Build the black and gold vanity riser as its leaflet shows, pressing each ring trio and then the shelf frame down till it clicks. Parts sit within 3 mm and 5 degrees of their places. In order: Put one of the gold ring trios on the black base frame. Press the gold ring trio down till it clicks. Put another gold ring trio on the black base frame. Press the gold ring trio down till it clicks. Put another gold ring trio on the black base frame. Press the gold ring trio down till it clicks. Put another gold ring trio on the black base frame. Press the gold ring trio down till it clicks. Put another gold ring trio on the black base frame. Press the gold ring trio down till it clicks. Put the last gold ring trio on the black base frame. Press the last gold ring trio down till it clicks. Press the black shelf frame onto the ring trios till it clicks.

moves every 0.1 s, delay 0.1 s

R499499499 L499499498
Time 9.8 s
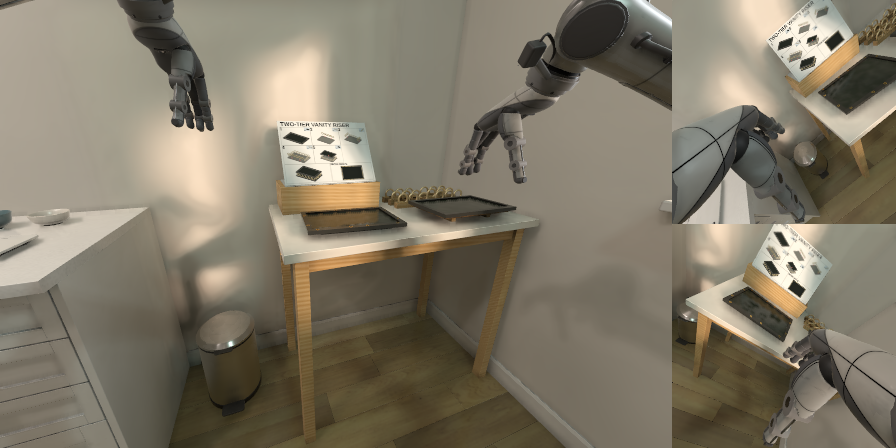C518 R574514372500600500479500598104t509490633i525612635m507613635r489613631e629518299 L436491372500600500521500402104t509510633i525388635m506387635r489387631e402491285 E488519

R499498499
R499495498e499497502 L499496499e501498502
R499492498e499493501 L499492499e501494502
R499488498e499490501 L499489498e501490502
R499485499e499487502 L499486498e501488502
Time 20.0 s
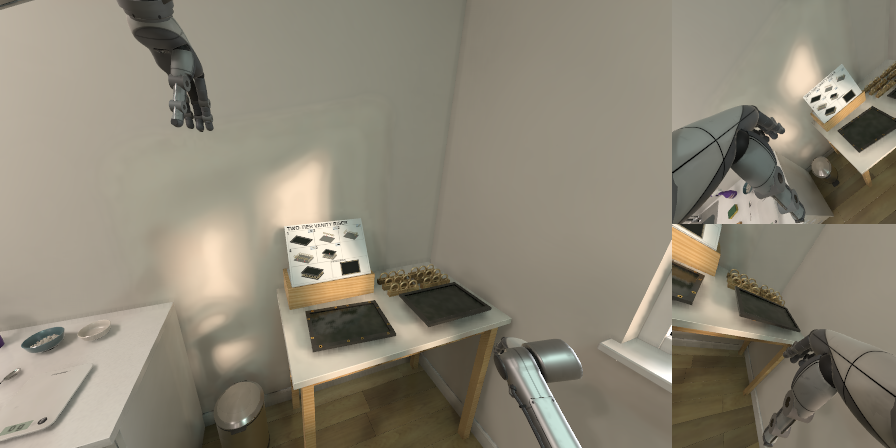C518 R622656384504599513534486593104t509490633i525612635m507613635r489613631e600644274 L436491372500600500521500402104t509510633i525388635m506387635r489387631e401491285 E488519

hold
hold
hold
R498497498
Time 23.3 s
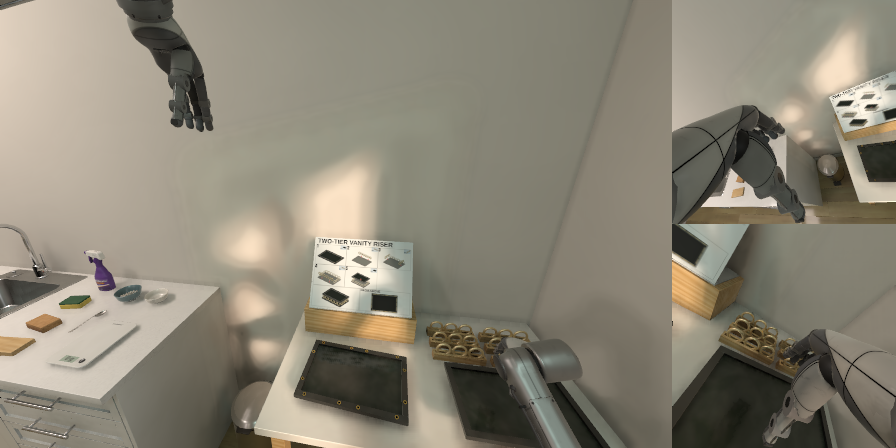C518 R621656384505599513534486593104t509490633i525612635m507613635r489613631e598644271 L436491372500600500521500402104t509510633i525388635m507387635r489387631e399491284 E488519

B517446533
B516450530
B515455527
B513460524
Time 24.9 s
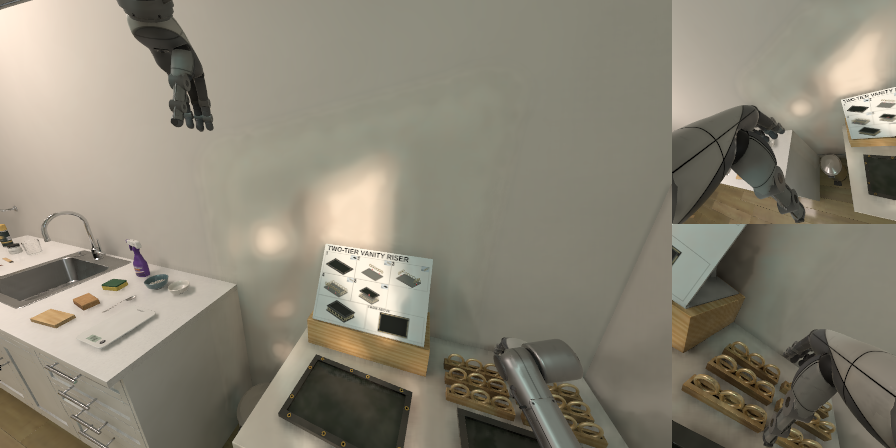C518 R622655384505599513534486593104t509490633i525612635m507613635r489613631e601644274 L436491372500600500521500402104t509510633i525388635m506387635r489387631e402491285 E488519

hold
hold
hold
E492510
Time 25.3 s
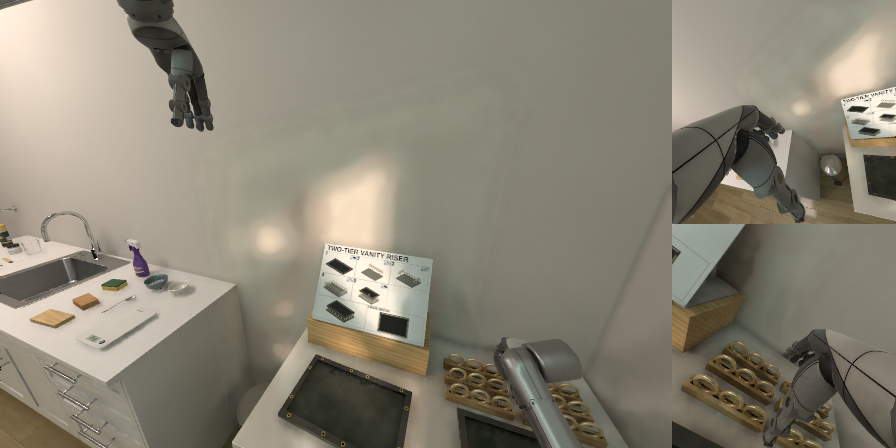C518 R622656384505599513534486593104t509490633i525612635m507613635r489613631e601644274 L436491372500600500521500402104t509510633i525388635m506387635r489387631e402491285 E488519

E473536
E447569
E426597
E417608
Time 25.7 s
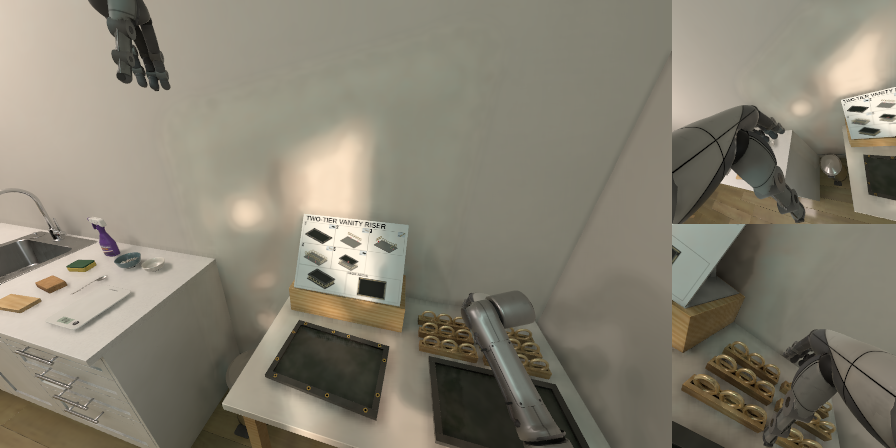C528 R601652399503599514522486597104t509490633i525612635m507613635r489613631e594641287 L419488363500600500533500406104t509510633i525388635m507387635r489387631e395488272 E481528

E424599
E446570
hold
hold
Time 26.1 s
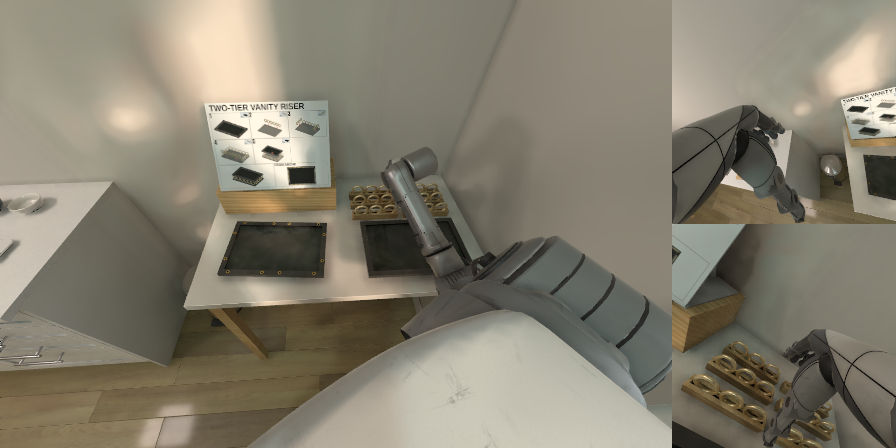C549 R551645423499599514494486599104t509490633i525612635m507613635r489613631e575634314 L385481339500600500558500418104t509510633i525388635m506387635r489387631e388481245 E465549

hold
hold
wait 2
R498505498t500501500i500499500m500499500r500499500
R496513498t501504501i500496501m500496500r500496500
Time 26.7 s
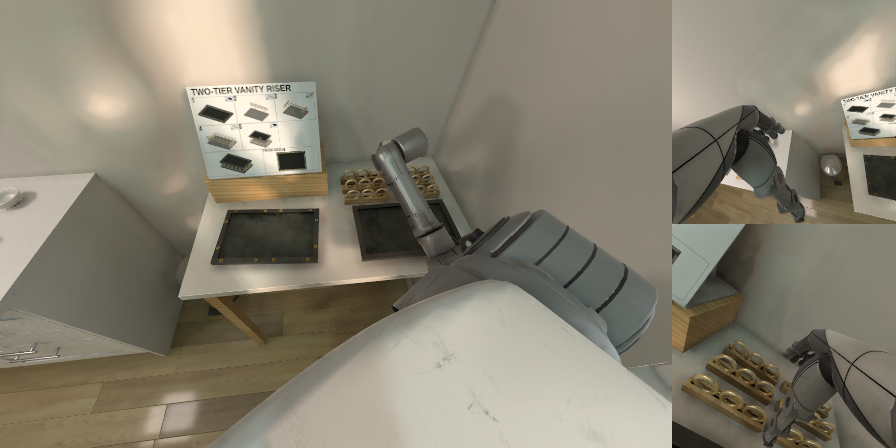C552 R542645426499599514490486599104t509490633i525612635m507613635r489613631e571633317 L381480334500600500561500421104t509510633i525388635m507387635r489387631e387480241 E462552

R494522497t501507500i500493500m500492500r500493500
R492528497t501509500i500491500m500490500r500491500
R493530497t502510500i500490500m500490500r500490500
R496527498t502510500i500491500m500490500r500489500
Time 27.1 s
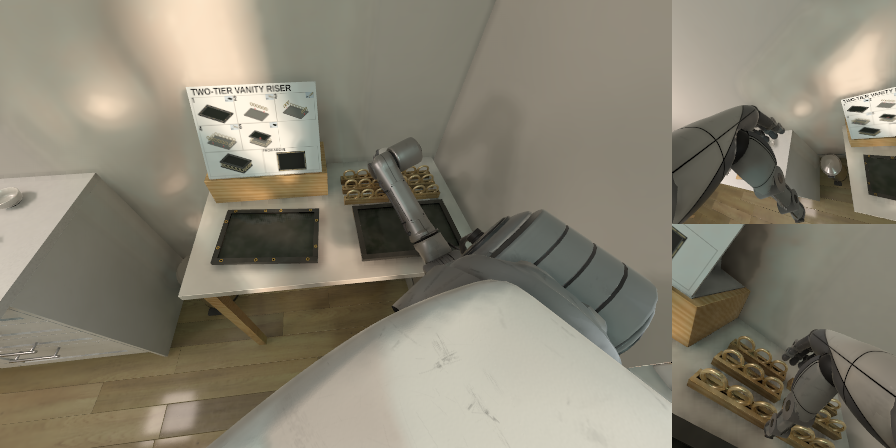C552 R541652425499599514490486599094t510496634i525605636m506607635r489607631e569635315 L381480334500600500561500421104t509510633i525388635m507387635r489387631e387480241 E462552

R498521498t502510500i500490500m500490500r500489500
R499515498t502510500i500490500m500489500r500489500
R500507498t502510500i500489500m500489500r500490500
Rt502511500i500489500m500489500r500490500
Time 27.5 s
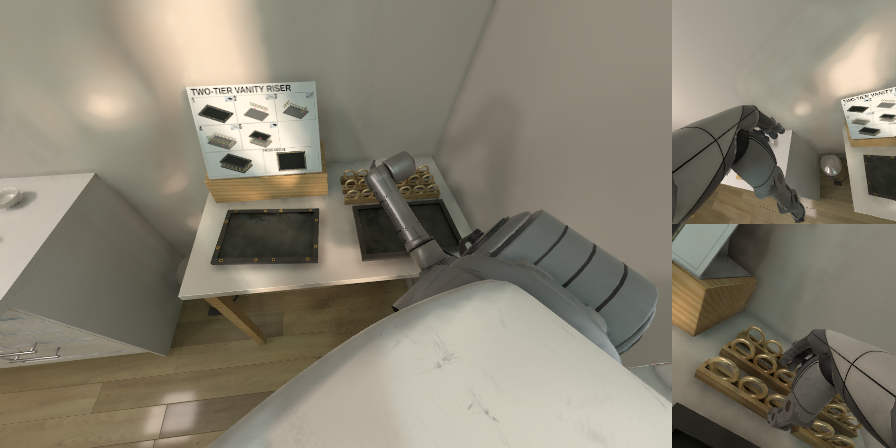C552 R539663425499599514490486599065t512510634i525591636m506591635r489591631e567637312 L381480334500600500561500421104t509510633i525388635m506387635r489387631e387480241 E462552

R500499498t502510501i500489500m500489500r500489500
Rt501509501i500490500m500489500r500489500
Rt501509500i500494500m500493500r500490500
Rt501504500i500494500m500495500r500495500
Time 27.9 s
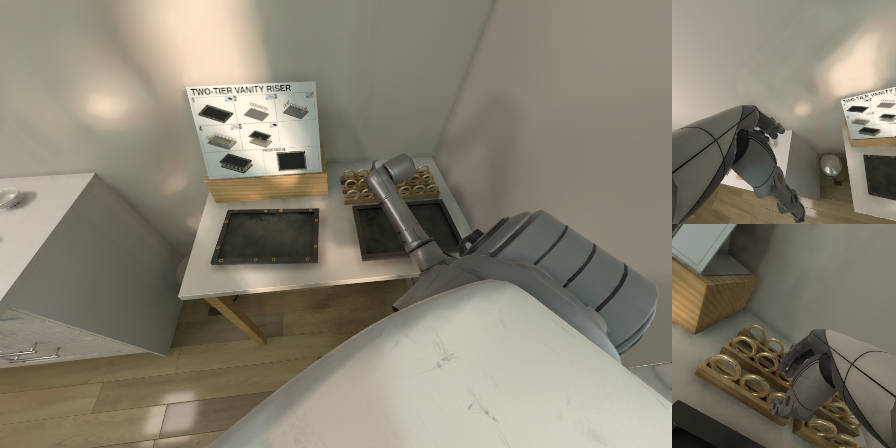C552 R539664425499599514490486599041t514522634i525579636m506579635r489579631e567637311 L381480334500600500561500421104t509510633i525388635m507387635r489387631e387480241 E462552

R500500499t501504500m500496500r500497500
R501507499t500502499i500498499m500499499
R501514499t501510498i500495499m500497499
R501518499t500501500i500499500m500501500
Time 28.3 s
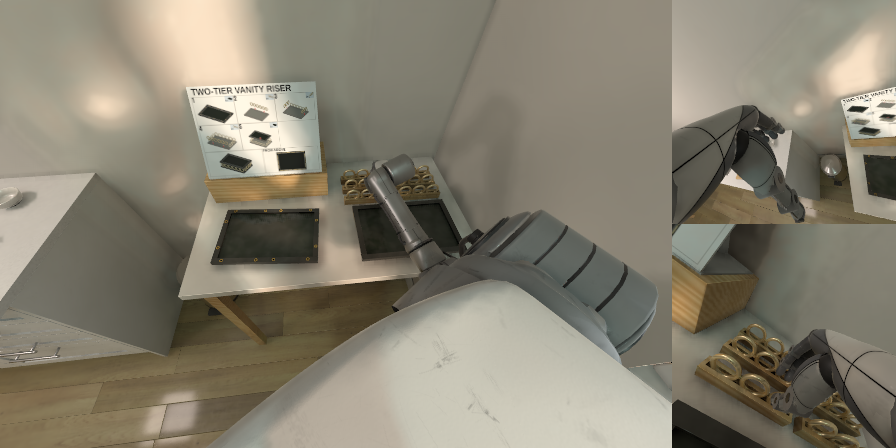C552 R539665425499599514490486599026t515529634i525571635m506571635r489572631e567637311 L381480334500600500561500421104t509510633i525388635m506387635r489387631e387480241 E462552

R500517499t500503500i500498500m500499500r500497500
R500515499t499497501i500500501m500500501r500498500
R500510499t500499500m500501500r500498500
R500504498t500506499i500496499m500498500r500499500
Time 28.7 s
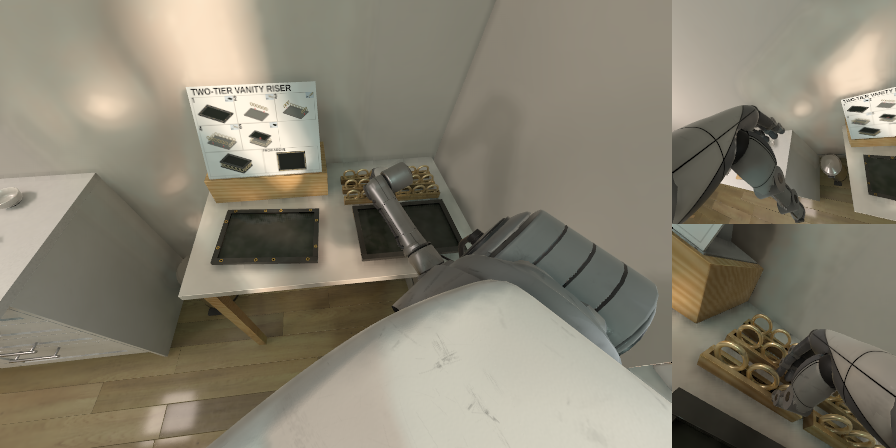C552 R539673425499599514490486599021t516533634i525569635m506571635r489569631e566638310 L381480334500600500561500421104t509510633i525388635m507387635r489387631e387480241 E462552

R500500498t500501500i500499499m500498500
Rt500501500i500498500m500499500
Rt500506498i500495499m500499499r500495500
Rt500501500i500498500m500497500r500496500
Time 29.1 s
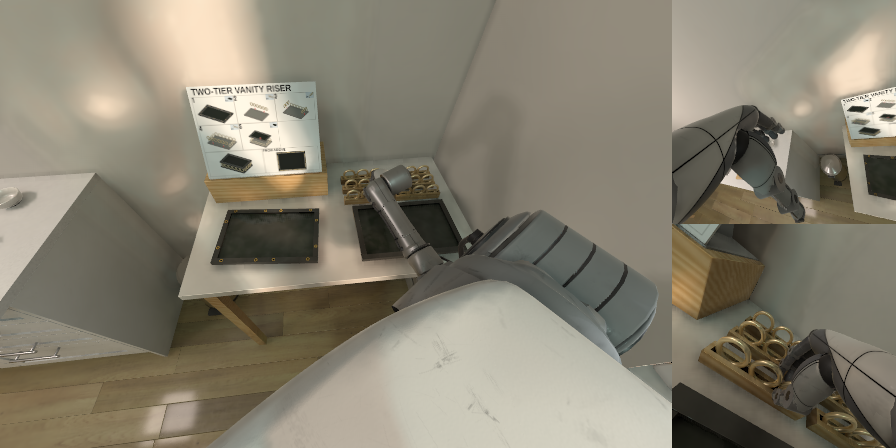C552 R539675425499599514490486598018t516534634i525567635m506569635r489569631e566638309 L381480334500600500561500421104t509510633i525388635m507387635r489387631e387480241 E462552

Rt500501501i500496500m500496500r500495500
Rt500499502i500498501r500495500
Rt500502501i500496501m500496501r500495500
Rt501505500i500496500m500496500r500495500
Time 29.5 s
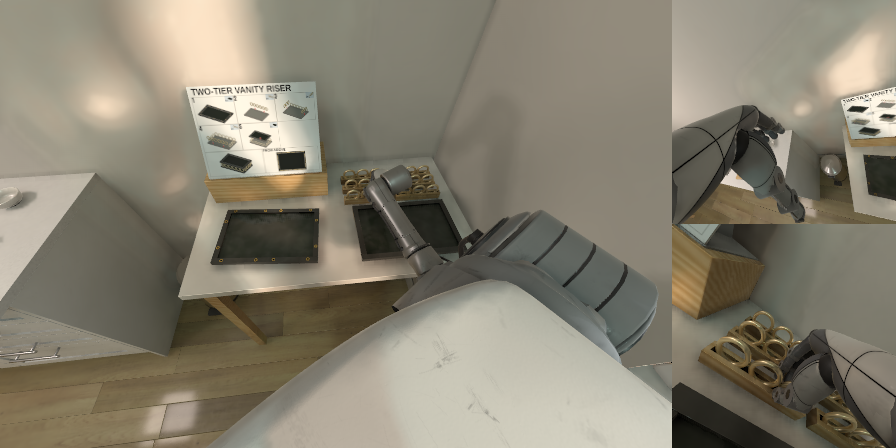C552 R539675425499599514490486599012t516536634i525562635m506566635r489562631e566638309 L381480334500600500561500421104t509510633i525388635m506387635r489387631e387480241 E462552

Rt501506500i500494500m500495500r500495500
Rt501505500m500495500
Rt500500499i500499499m500495500
Rt500500499m500495500
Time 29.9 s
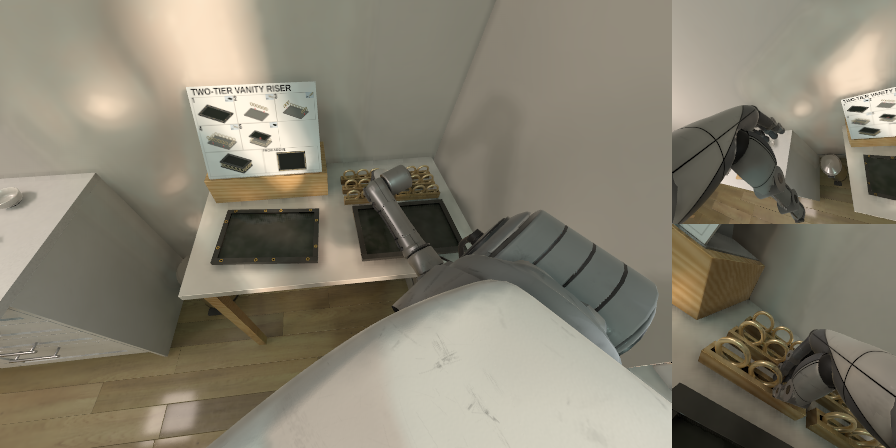C552 R539675425499599514490486598005t517539635i525560637m506561635r489557632e566638309 L381480334500600500561500421104t509510633i525388635m507387635r489387631e387480241 E462552

Rt501509497i499493498m500499499r500497500
Rt502517495i498490497m500499498r500496500
Rt502518495i498489497
Rt502516495m500497498
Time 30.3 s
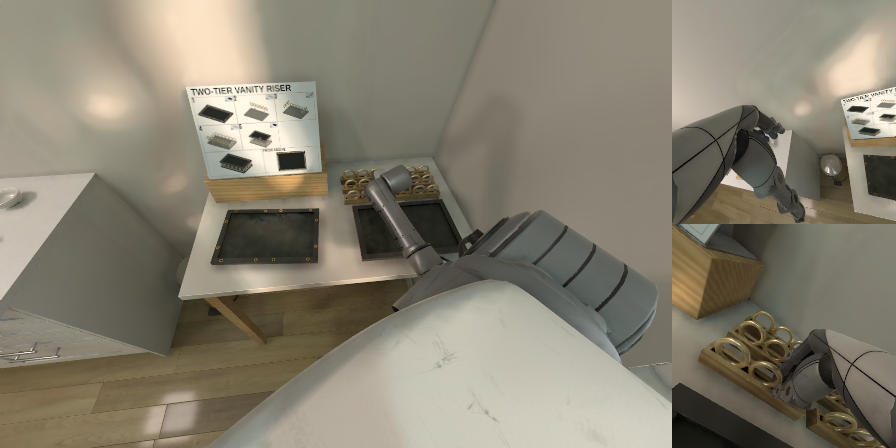C552 R539675425499599514490486598002t517540634i526559636m506559635r489553632e566638309 L381480334500600500561500421104t509510633i525388635m507387635r489387631e387480241 E462552

Rt501515495i497488496m500495498
Rt502516495i497486495
Rt502518493i496485494m500494497
Rt502520493
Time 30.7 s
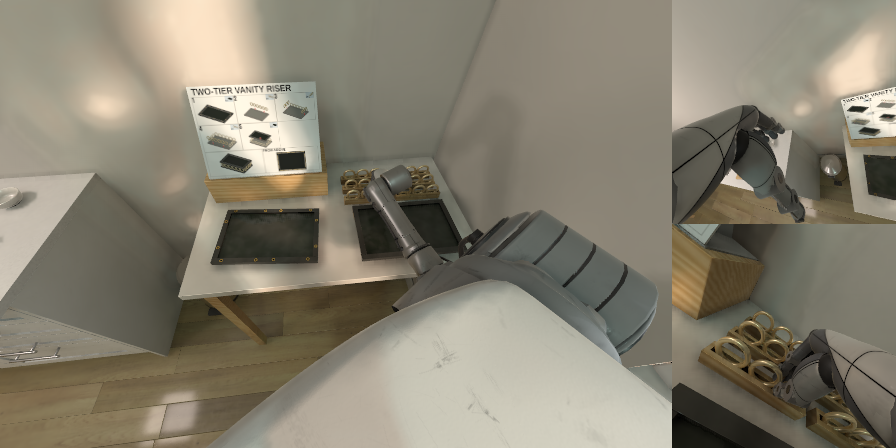C552 R539675425499599514490486599002t517541635i526559637m507559635r489552631e565638309 L381480334500600500561500421104t509510633i525388635m507387635r489387631e387480241 E462552

Rt502520492
R500499499t502520492
Rt502520492
Rt501517494i498487495m499495498
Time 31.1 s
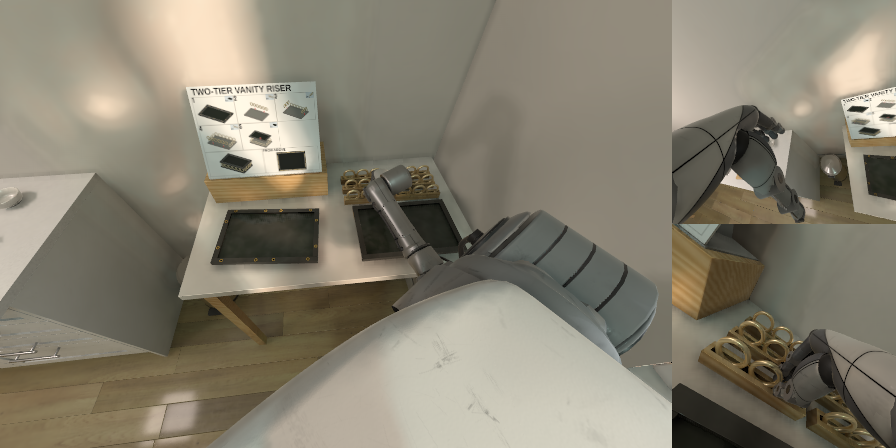C552 R539675425499599514490486599001t517541634i525559637m507559635r489552631e566638309 L381480334500600500561500421104t509510633i525388635m506387635r489387631e387480241 E462552

Rt501514495i498488495m499496498
Rt501514495
Rt501514496i498488496
R501494498t501514495
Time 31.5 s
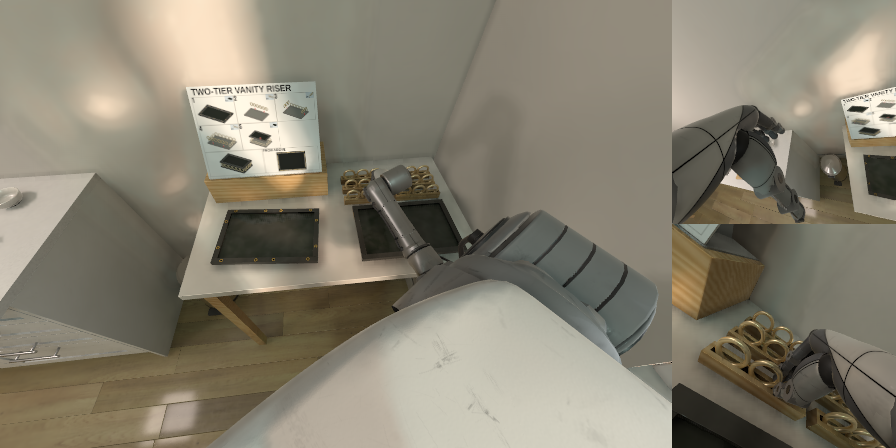C552 R539675425499599514490486599002t517541634i525559636m506559635r489552631e565638309 L381480334500600500561500421104t509510633i525388635m507387635r489387631e387480241 E462552

R501487498t501514496
R500478499t501515495
R501471499t501517494i496486494
R501462499t502519493i496485494m500496498
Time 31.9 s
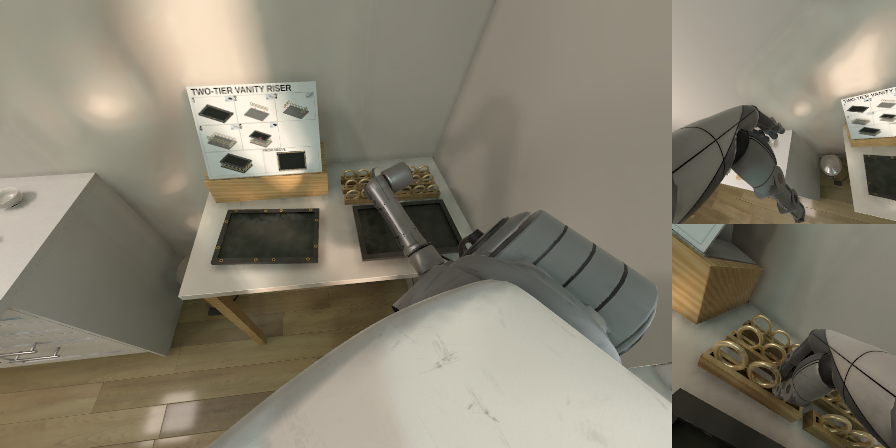C552 R539671425499599514490486599001t517541635i526559637m506559635r489552631e566638310 L381480334500600500561500421104t509510633i525388635m507387635r489387631e388480241 E462552

R500454498t501517494i497487495
R490458492501501500500t501515495i498488496m500497499
R474474483501502500500t501517494i497487495m500496498
R459490480501502500500t501519493i496486494m500495498
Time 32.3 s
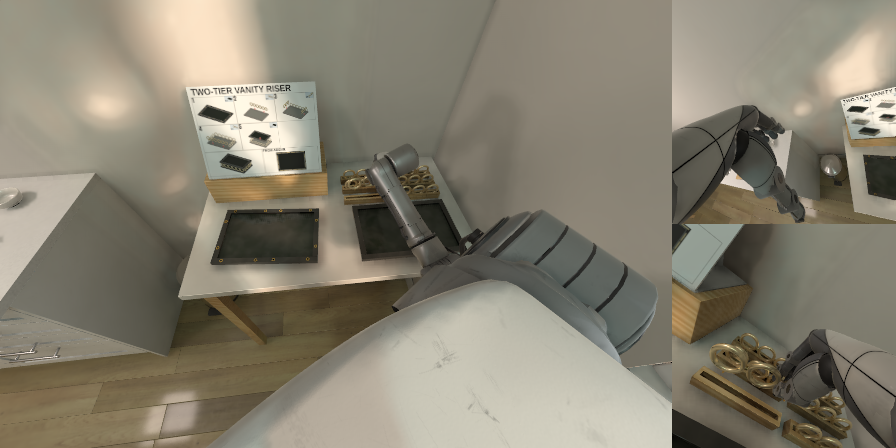C552 R538654424499599515491485598001t517541635i526558637m506559635r489552632e567636313 L381480334500600500561500421104t509510633i525388635m507387635r489387631e387480241 E462552

R450498485501502500500t502520493
R446502489t502520492
R445503491t502520493
R446503491501500500500t501519493
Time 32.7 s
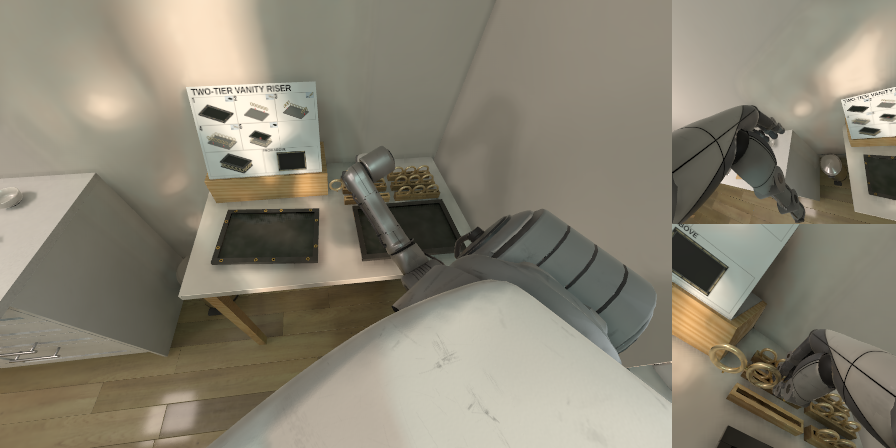C552 R520652418499599516493484598001t517541635i526558636m507559635r489552632e555640311 L381480334500600500561500421104t509510633i525388635m506387635r489387631e388480241 E462552

R446502491t501519493
R446502490501501500500t501519493e474497507
R446502491t501519493e480495511
R447503491t501519493e483493514
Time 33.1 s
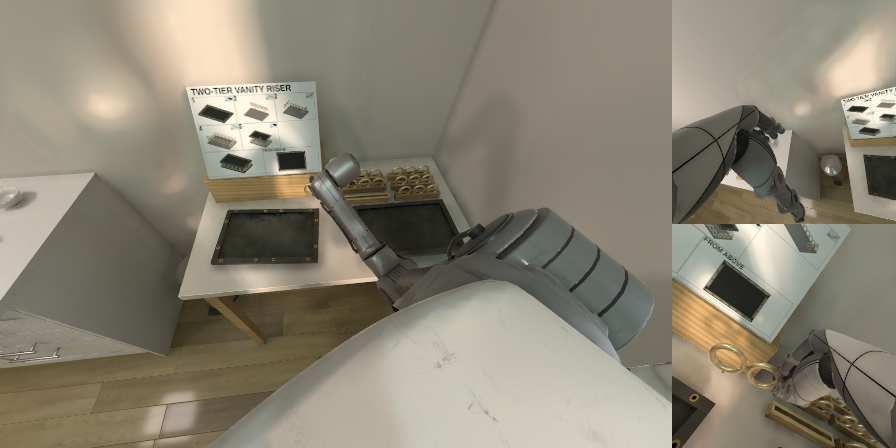C552 R497654415499599517494483598001t517541635i526558636m507559635r489552632e542640311 L381480334500600500561500421104t509510633i525388635m507387635r489387631e388480241 E462552

R447503491500501501500t501519493e479492513
R447502491501501501500t501519493e479490516
R447502491t501519493e476490515
R447502491t501519493e476488517
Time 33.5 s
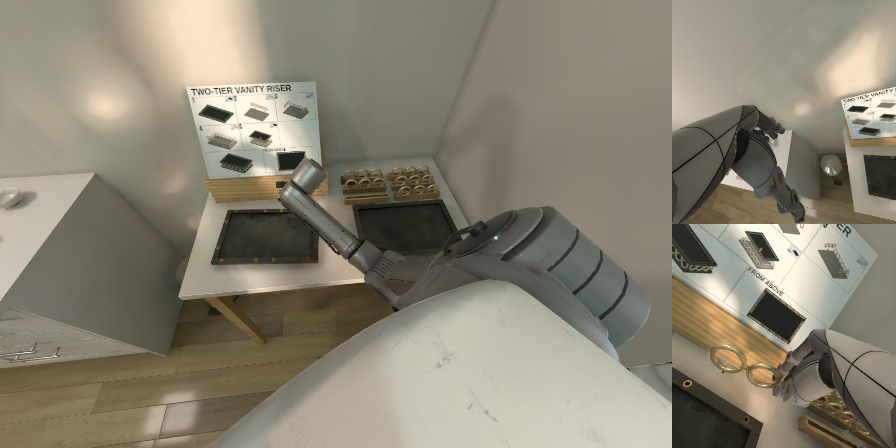C552 R474656412500598518496482598001t517541635i526558636m507559635r489552632e534637317 L381480334500600500561500421104t509510633i525388635m507387635r489387631e388480241 E462552

R447502491501500501500t501519493e474485518
R448502492501501501500t501519493e473482520
R447502491t501519493e471480521
R448502491t501519493e469478520
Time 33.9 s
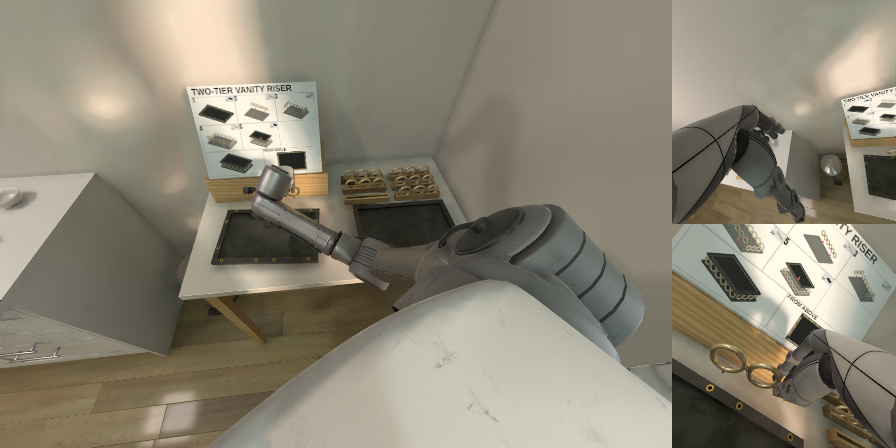C552 R455657409500598519496481598001t517541635i526558636m507559635r489552632e524631323 L381480334500600500561500421104t509510633i525388635m507387635r489387631e388480241 E462552

R450503492500500501500t501519493e467476517
R459507493501501501500t501519493e468480510
R472514495t501519493
R485518496t501519493
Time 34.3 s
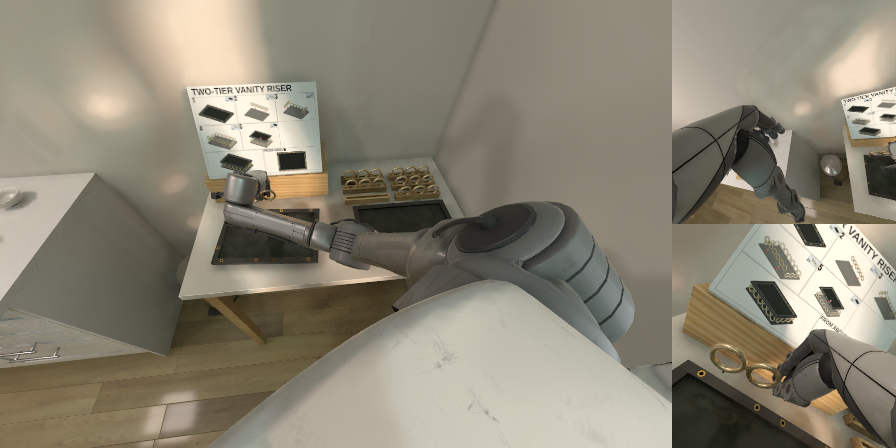C552 R431660406500598520498480598001t517541635i526558636m507559635r489552632e511623330 L381480334500600500561500421104t509510633i525388635m507387635r489387631e388480240 E462552

R494518497t501519493r500499499
R499512499t501519493 L503499499
R501505499t501519493
Rt500514496i497489496m500497499
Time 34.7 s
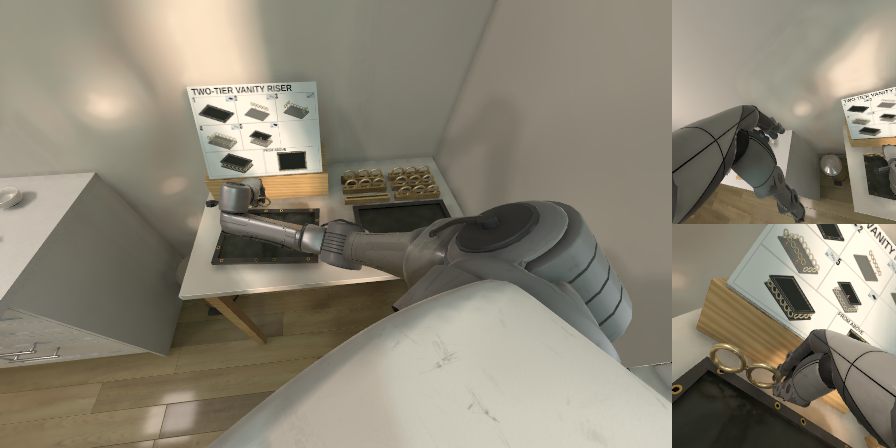C552 R427666405500598520498480598001t517541635i526558636m507559635r489552631e507622328 L381480334500600500561500421104t509510633i525388635m507387635r489387631e388480240 E462552

Rt500514496
Rt500514495
Rt500514495r500501501
Rt500514495
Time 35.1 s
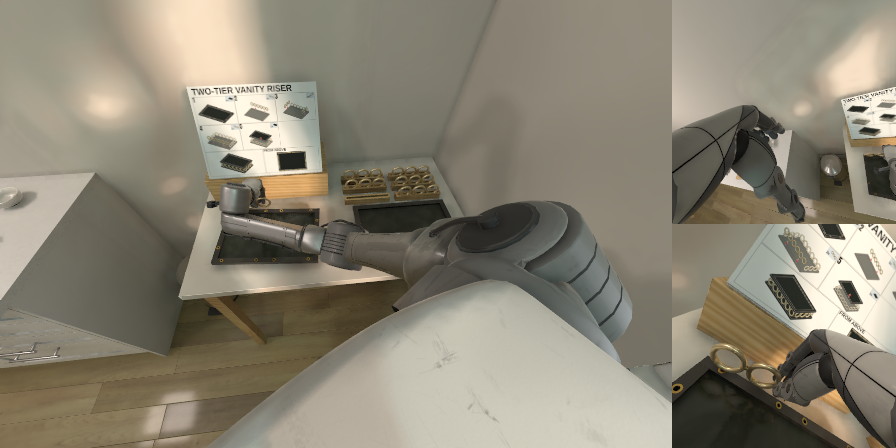C552 R427667405499598520498480598002t517541635i525559637m507559635r489551631e507622328 L381480334500600500561500421104t509510633i525388635m506387635r489387631e388480240 E462552

R502499500t500514495
Rt500514495
R502499499t500514495
Rt500514495
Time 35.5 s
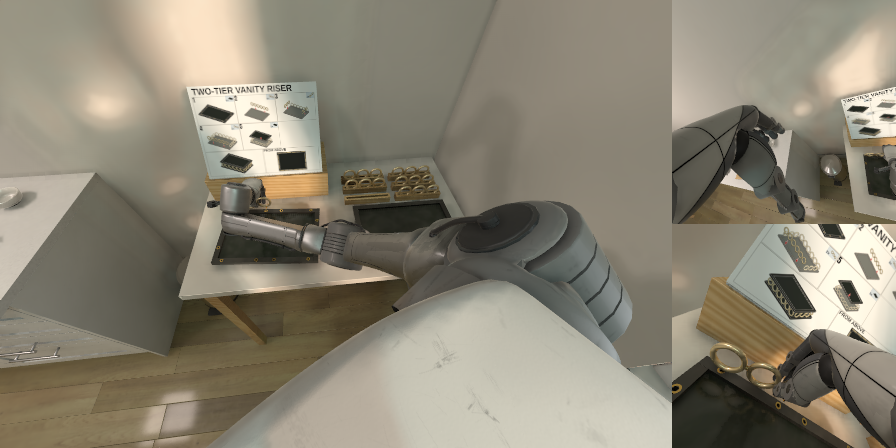C552 R427667405499598520498480598002t517541635i525559637m507559635r489552632e507622328 L381480334500600500561500421104t509510633i525388635m507387635r489387631e388480241 E462552

Rt500514495
R501499499499501501500t500514496
R501499499497505504500t500513496
R500500499496507507500t500514496
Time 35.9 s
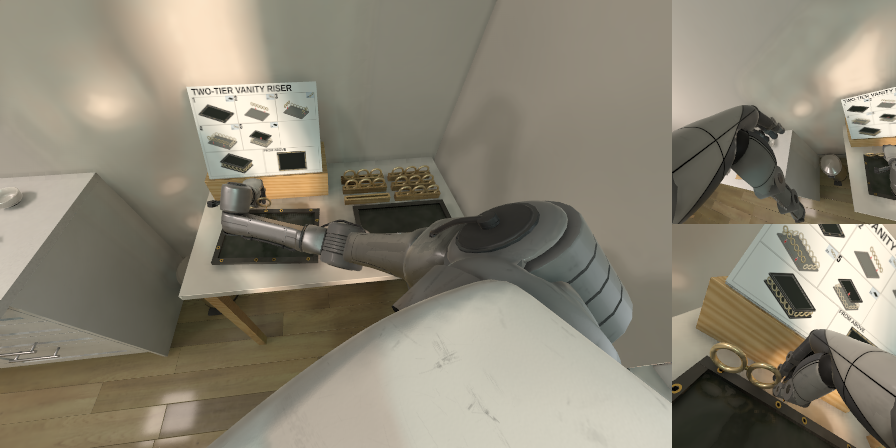C552 R427667405498598519500481598002t517541635i525559637m507559635r489552632e507622328 L381480334500600500561500421104t509510633i525388635m507387635r489387631e388480241 E462552

R500500499497505505500t500514495
Rt500514495
Rt500514495
Rt500514495
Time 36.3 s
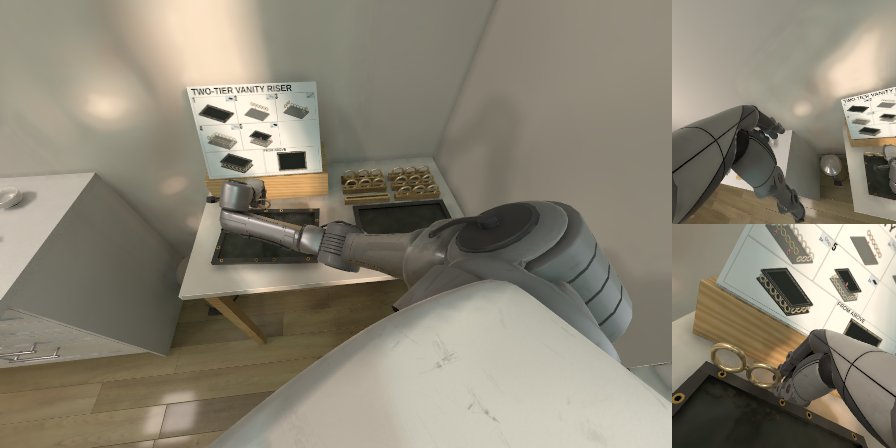C552 R427668405494599516507485599002t517541635i525559637m507559635r489552632e506622327 L381480334500600500561500421104t509510633i525388635m506387635r489387631e388480241 E462552

Rt500514496
R501499500499501500500t500514496
Rt500514496
Rt500514495
R501500499t500514495
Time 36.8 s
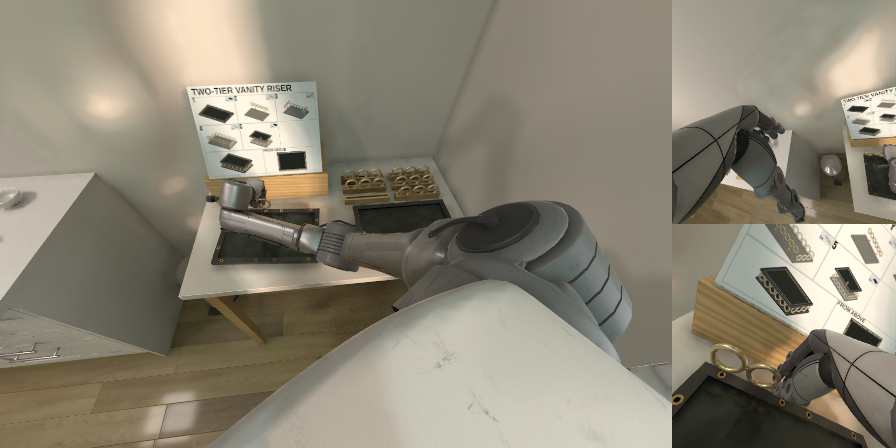C552 R427668405494599515507486599002t517541635i525559637m507559635r489552632e505622327 L381480334500600500561500421104t509510633i525388635m507387635r489387631e388480240 E462552

Rt500514495
R502500499t500514495
R501501499t500514495
R501502499t499514495
